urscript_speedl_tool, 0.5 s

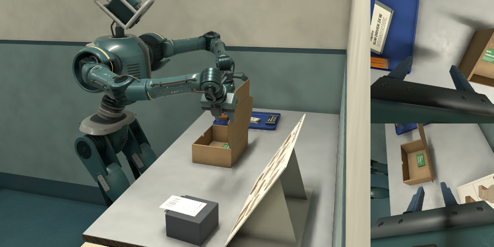R 121 464 1374, 25 77 59, 92 0 -38, 41. L 182 584 1854, 10 99 -5, -33 -1 -94, 90. Base. Camera 699, -1 33 94, 100 3 0

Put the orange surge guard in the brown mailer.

speedl(in_tool([0.000, 0.000, 0.000, 0.00, 0.00, 0.00]), a=5) # right
rq_move(161) # right
speedl(in_tool([-0.083, -0.212, 0.005, 0.01, 0.00, -0.07]), a=5) # left
rq_move(46) # left
set_base([0.000, 0.000, 0.000])
